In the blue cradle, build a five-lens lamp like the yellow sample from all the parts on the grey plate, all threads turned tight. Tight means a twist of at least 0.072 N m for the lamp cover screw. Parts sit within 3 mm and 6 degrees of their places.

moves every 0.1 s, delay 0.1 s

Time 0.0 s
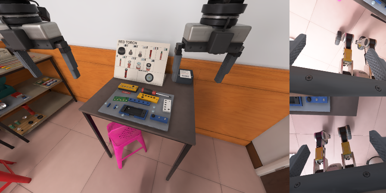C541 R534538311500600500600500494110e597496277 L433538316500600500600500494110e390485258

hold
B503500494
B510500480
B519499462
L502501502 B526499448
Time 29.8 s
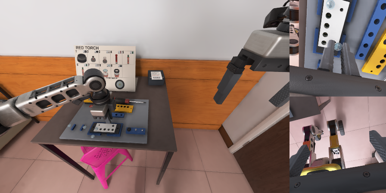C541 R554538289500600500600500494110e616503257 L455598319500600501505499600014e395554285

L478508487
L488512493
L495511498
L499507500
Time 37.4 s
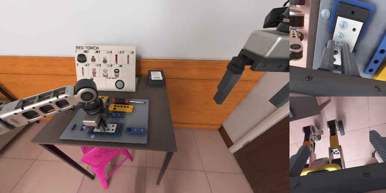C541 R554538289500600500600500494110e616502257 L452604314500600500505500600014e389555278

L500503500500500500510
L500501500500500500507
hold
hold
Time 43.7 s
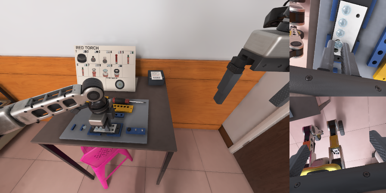C541 R554538289500600500600500494110e616502257 L457603314500600500506500600014e393556282

L500506500
L500505499
L500503500500499500510
L500501500500499500508
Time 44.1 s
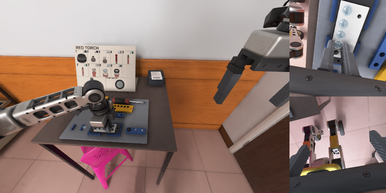C541 R554538289500600500600500494110e616502257 L457605313500600500506500600014e393557281

hold
hold
hold
hold
L500494500
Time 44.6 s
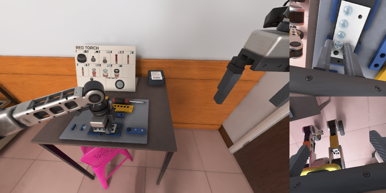C541 R554538289500600500600500494110e616502257 L457606313500600500505500600022e393557281

L499489500500500500503
L494487501
L486488502
L472492504500501500500
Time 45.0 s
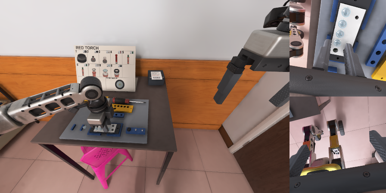C541 R554538289500600500600500494110e616502257 L455601314500600500505500600025e392556281

L461497506
L453500507
L452501508
L459504506
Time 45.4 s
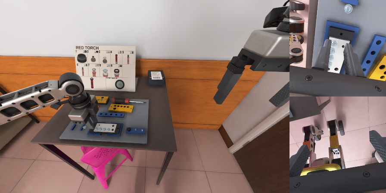C541 R554538289500600500600500494110e616502257 L438600316500600500506500600025e383551272

L470507505
L483511503
L493513501
L498510500
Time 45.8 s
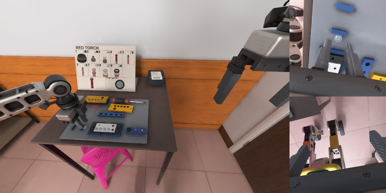C541 R554538289500600500600500494110e616502257 L426603318500600500506500600025e378547265

L500505500
hold
hold
hold
L500503500
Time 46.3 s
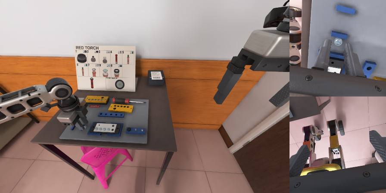C541 R554538289500600500600500494110e616502257 L426606318500600500506500600025e378548265

L500506500
L500507500
L500506500
L500504500
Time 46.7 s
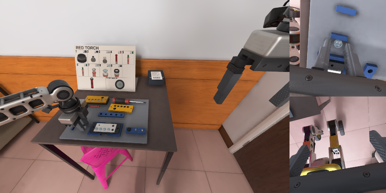C541 R554538289500600500600500494110e616502257 L426608318500600500506500600025e378549265

hold
hold
L500500500500500500484
hold
hold
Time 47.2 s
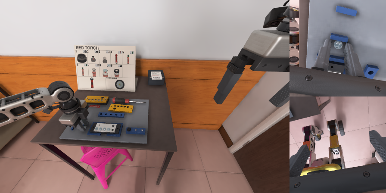C541 R554538289500600500600500494110e616502257 L426609318500600500506500600019e378549265

hold
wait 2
L500495500
L500488500
L500480500e498490501
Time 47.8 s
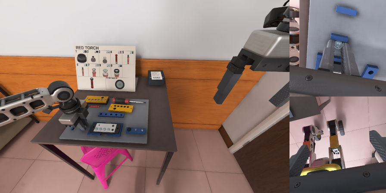C541 R554538289500600500600500494110e616502257 L426608318500600500506500600014e378549265

L501476499
L506482499
L514490498
L528496497
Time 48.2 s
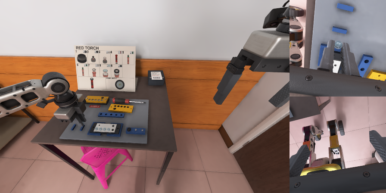C541 R554538289500600500600500494110e616502257 L427600318500600500506500600014e378546265

L540499495
L548500493
L551500493
L547501494
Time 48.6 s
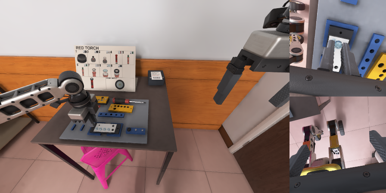C541 R554538289500600500600500494110e616502257 L441598316500600500506500600014e385551275

L539503495
L526507496
L515512498
L506511499e502502501
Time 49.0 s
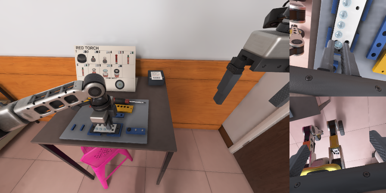C541 R554538289500600500600500494110e616502257 L460600313499600500506500600014e396557284

L501508500
hold
hold
hold
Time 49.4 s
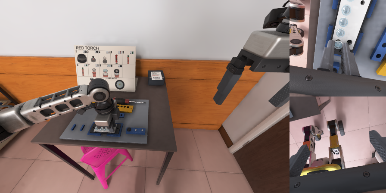C541 R554538289500600500600500494110e616502257 L462604313500600500506500600014e397558284

L500501500
L500502500
L500504500
L500506500
L500505500
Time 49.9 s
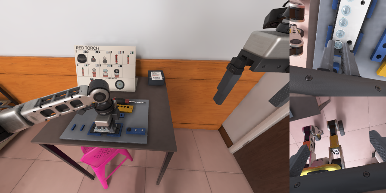C541 R554538289500600500600500494110e616502257 L462604313500600500506500600014e397558284

L500503500500499500510
L500501500500499500507
hold
hold
